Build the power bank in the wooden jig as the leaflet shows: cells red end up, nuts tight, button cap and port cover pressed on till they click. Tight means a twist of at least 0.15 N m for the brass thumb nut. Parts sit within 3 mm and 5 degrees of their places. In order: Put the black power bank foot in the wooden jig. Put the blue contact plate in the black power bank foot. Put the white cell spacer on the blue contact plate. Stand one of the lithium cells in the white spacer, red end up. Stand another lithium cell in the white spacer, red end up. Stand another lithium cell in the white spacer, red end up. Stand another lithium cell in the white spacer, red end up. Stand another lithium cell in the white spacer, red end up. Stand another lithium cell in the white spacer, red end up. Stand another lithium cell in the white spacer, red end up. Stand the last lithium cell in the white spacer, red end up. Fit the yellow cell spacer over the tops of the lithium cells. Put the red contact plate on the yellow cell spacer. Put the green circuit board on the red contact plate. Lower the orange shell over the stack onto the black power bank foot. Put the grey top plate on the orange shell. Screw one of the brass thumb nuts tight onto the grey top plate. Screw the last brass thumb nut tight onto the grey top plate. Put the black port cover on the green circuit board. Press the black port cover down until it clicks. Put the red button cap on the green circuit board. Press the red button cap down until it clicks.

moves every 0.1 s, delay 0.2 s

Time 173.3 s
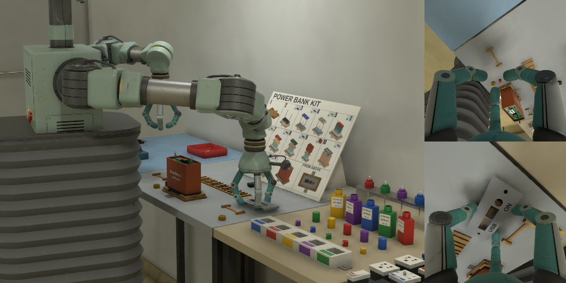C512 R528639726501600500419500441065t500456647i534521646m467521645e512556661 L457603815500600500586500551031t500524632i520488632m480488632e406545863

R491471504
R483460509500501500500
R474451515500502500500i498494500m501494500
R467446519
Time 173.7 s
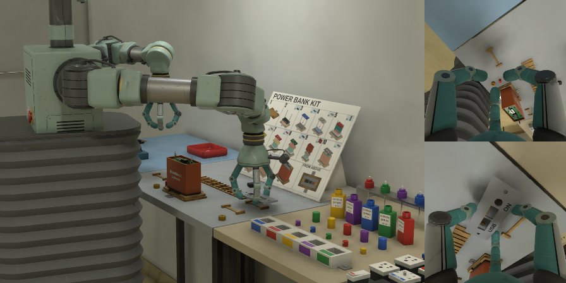C512 R527633726501600500419500441066t500455646i533520645m467520645e512554661 L457603815500600500586500551031t500524632i520488632m480488632e406545863

R461445523500502500500
R456449526500502501500i499494499
R451459529500503501500
R445473532
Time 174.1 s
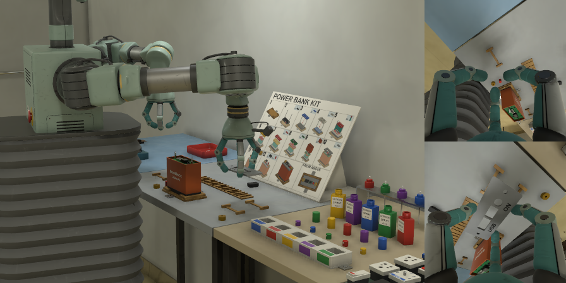C512 R515615734501600500418501443066t500455646i534520646m466520646e512543663 L457603815500600500586500551031t500524632i520488632m480488632e406545863

R441486535500502500500
R439494536500502500500
R442498535
R447500531501502501500
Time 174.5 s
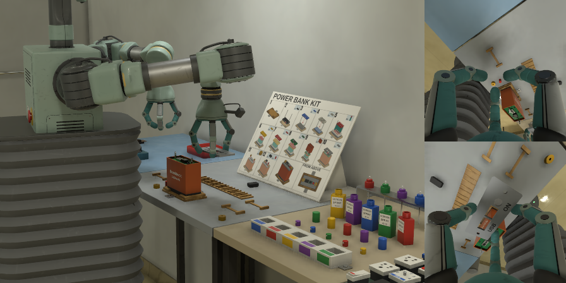C512 R496606745501600500416500445066t500455646i534520646m466519646e511537675 L457603815500600500586500551031t500524632i520488632m480488632e406545863

R457502524
R469504517
R481505510500501500500
hold
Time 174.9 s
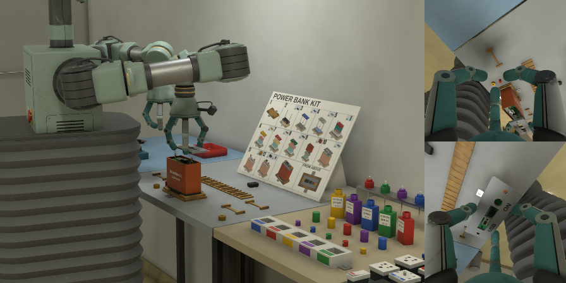C512 R478606756500600500415500447066t500455646i534520646m466519646e509539693 L457604815500600500586500551031t500524632i520488632m480488632e406545863

hold
hold
hold
hold
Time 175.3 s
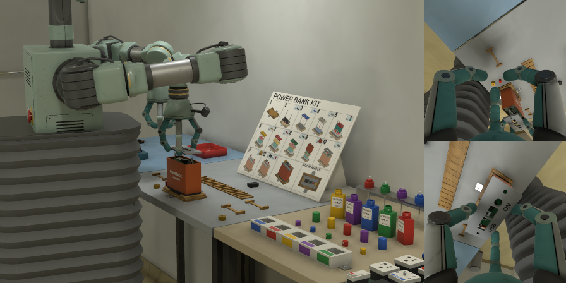C512 R475608758500600500415500448066t500455646i534520646m466519646e508540698 L457603815500600500586500551031t500524632i520488632m480488632e407545863

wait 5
R498503499501499500500
R497507500501499499500
R497507500
R499504499
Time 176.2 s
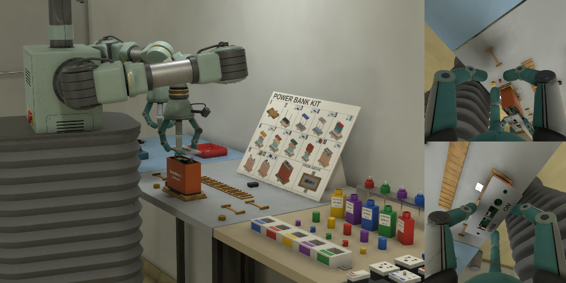C512 R474609759500600501415501447066t500455646i534520646m466519646e508541698 L457603815500600500586500551031t500524632i520488632m480488632e406545863

R500504499
R500507499
R499506499
hold
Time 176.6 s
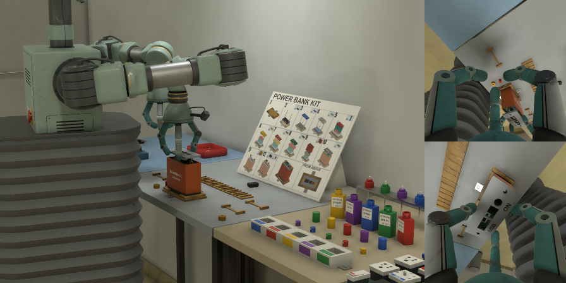C512 R474611759501600501415501447066t500455646i534520646m466519646e508542698 L457603815500600500586500551031t500524632i520488632m480488632e406545863

hold
hold
R499504498
R499508498
hold
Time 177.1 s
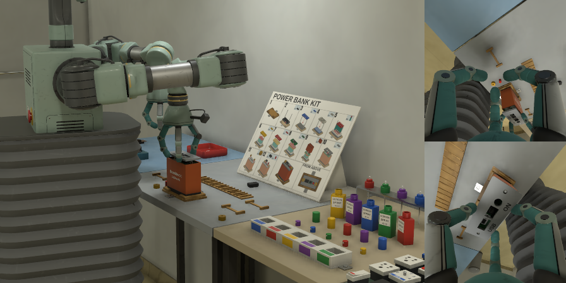C512 R474613759501600501415501447066t500455646i534520646m466519646e508543698 L457603815500600500586500551031t500524632i520488632m480488632e406545863

R500503499t500507499i499496499m501496499
Rt500502500i500499500m500499500
Rt500499501i501500501m499500501
Rt500498500i502501501m498501501
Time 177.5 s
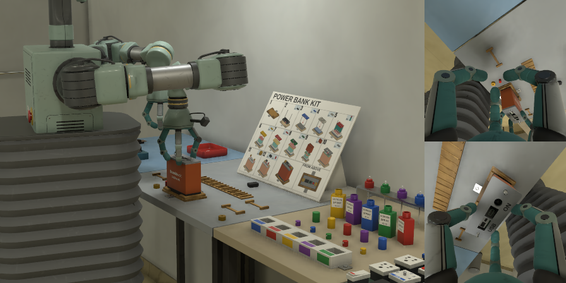C512 R474615759501600501415501447066t500455646i534520646m466520645e508545698 L457603815500600500586500551031t500524632i520488632m480488632e406545863

Rt500497500i503502501m497501501
Rt500496500i504502501m496502501
Rt500496500i506503500m494504500
Rt500498500i506503500m494504500
hold
Ri503502500m497502500
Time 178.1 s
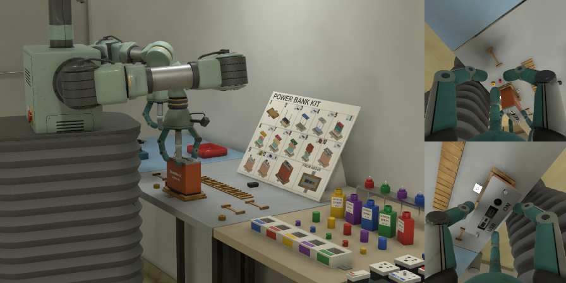C512 R474615759501600501415501447077t500450647i538523647m462522647e508545698 L457603815500600500586500551031t500524632i520488632m480488632e406545863

Rm498501500
hold
Ri501500500
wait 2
R502490494500497500500 L504499492500493500500
R505481488500493500500 L508499484500484500500
R513476472500481500500 L515499472499473499500
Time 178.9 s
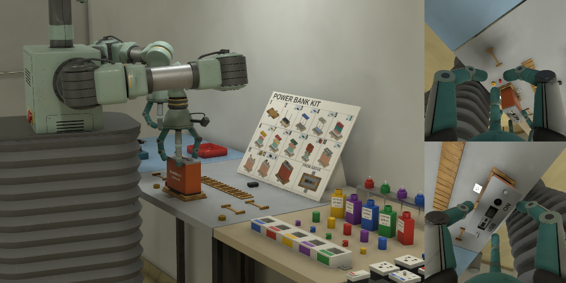C512 R474615759501600501415501447085t500449647i543525647m457525647e508545698 L457603815500600500586500551031t500524632i520488632m480488632e406545863

R521479457500470500500t500504500i497498500m503498500 L518498464499464499500
R528483442500460500500t500512494i490494493m510494493 L517498455498457499500
R531487435499456500500m510494493 L511498450498452499500
R532493432499454500500t500511491i489494489m510494490 L498499448497450499500
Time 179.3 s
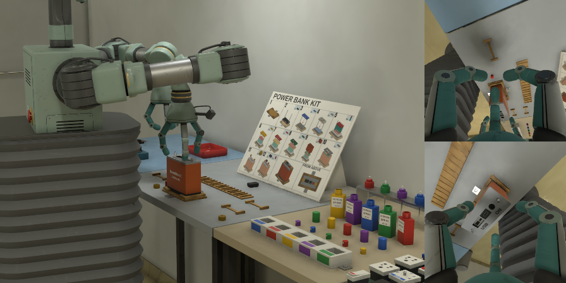C512 R478608751501600501427501432084t500450647i543525647m457525647e510538689 L462604807501600499569500573031t500524632i520488632m480488632e416547861

R532501433499453500500t500513490i489494490m511494490 L486501450497449500500
R530516437499453500500i490494493m510494493 L477510456496449500500
R528531442499452500500i492495496m509495496 L475522463496451500500
R525545449499452500500t500503499i497498499m503498499 L480540475497461500500
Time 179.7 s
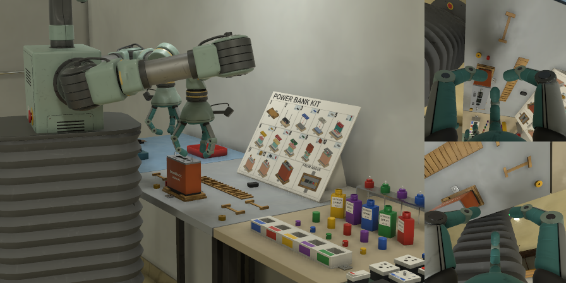C512 R490606728500600501473501404052t500465637i529517636m470517636e510532662 L463604790503600497516502599031t500524632i520488632m480488632e431553854

R523552455500453500500t500502500i497499500m503498500e492520464 L487555485498473501500
R519552461500456499500t500503500e493520472 L493562494499486501500
R516547466500461499500t500495502i497498499m503498499 L497559498
R511538475500471499500t500501498i494496497m506497497 L498548500
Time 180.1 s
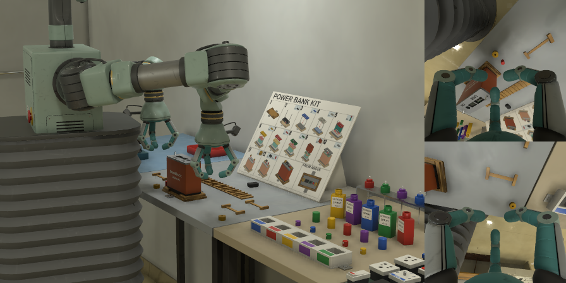C512 R501622707499600501537501407036t500473633i522513633m478513633e506538640 L456619779504600495464506593031t500524632i520488632m480488632e435572848

R507528484500481500500t500502499i499499499m502499499 L499534500
R504515492500490500500t500507497i497498498m503498498 L498519500
R501506497t500503501i503502502m497502502
Rt500501501
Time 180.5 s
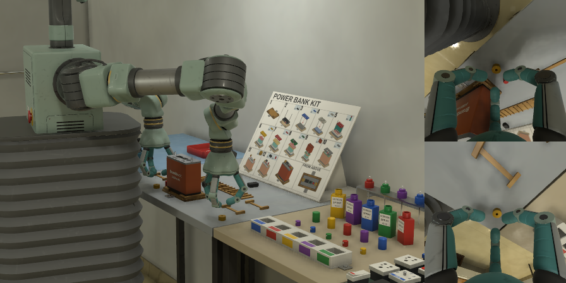C512 R505636698500600501566501425029t500474632i518510631m482510631e504544636 L455636778504600495462506592031t500524632i520488632m480488632e431581848

hold
hold
hold
hold
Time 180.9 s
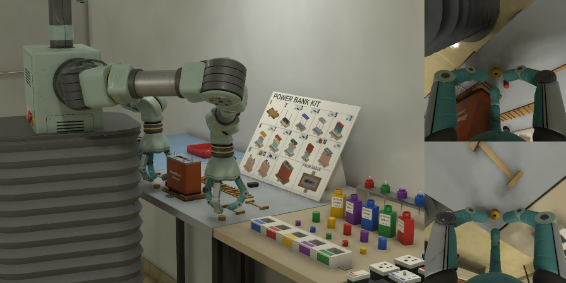C512 R505637698500600501568501427031t500476633i521512633m479512633e504544636 L455637778504600495462506592031t500524632i520488632m480488632e431581848

R499499501
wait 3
L500506500
L500513500
L500517500499500500500
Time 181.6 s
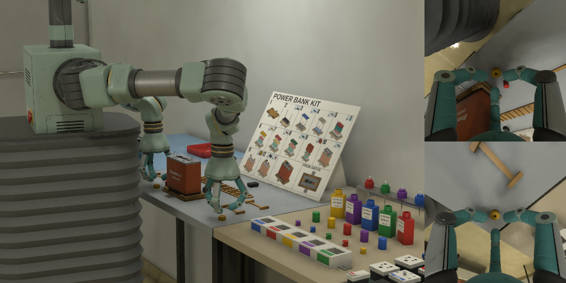C512 R505637698500600501568501427031t500476633i521512633m479512633e505544636 L455637778504600495462506592031t500524632i520488632m480488632e431581848

L500515500
L500509501
L499504500
L499500500
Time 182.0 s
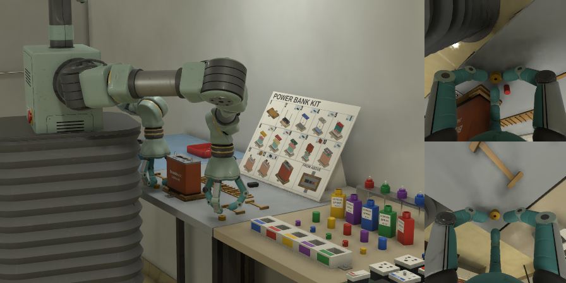C512 R505637698500600501568501427031t500476633i521512633m479512633e505544636 L456642779504600494462507592031t500524632i520488632m480488632e428585847

hold
hold
Lt500491500i493504500m506504500
Lt500498500i499501500m501501500
Lt500496499i495503498m504503498
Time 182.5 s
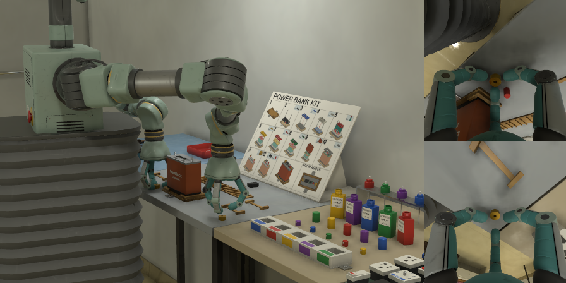C512 R505637698500600501568501427031t500476633i521512633m479512633e505544636 L456643779504600494462507592031t500524632i520488632m480488632e428585847

Lt500495497i492505495m508505495
Lt500492496i489506494m511506494
Lt500498501i498501502m502501502
Lt500501501i500500501m499499502
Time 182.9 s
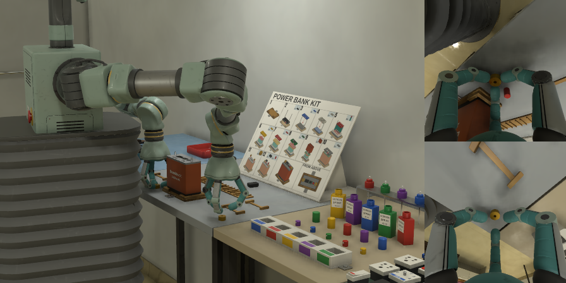C512 R505637698500600501568501427031t500476633i521512633m479512633e505544636 L456643779504600494462507592016t500517631i514492630m486492630e428585847

Lt500498499i496502498m503502498
Lt500495496i491505493m508505494
hold
Lt500493497i491505495m509505495
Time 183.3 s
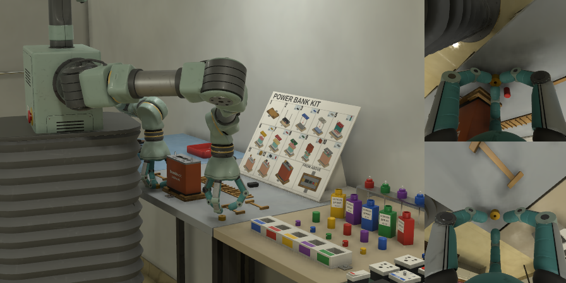C512 R505637698500600501568501427031t500476633i521512633m479512633e505544636 L456643779504600494462507592017t500517632i514492632m486492631e428585847

hold
hold
L499496500i491505494
L499491500
